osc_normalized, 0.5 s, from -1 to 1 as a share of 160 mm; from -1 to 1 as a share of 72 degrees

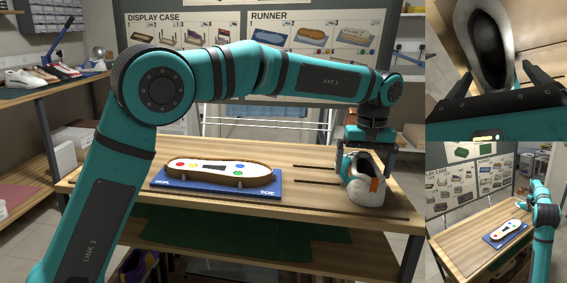R 307 -773 51, 0 0 -100, 34 94 0, 110. Camera -355 -292 423, 92 -11 -37, -12 -99 -1

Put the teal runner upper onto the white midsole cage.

[-0.003, 0.001, -0.023, 0.000, 0.000, 0.000, -0.27]
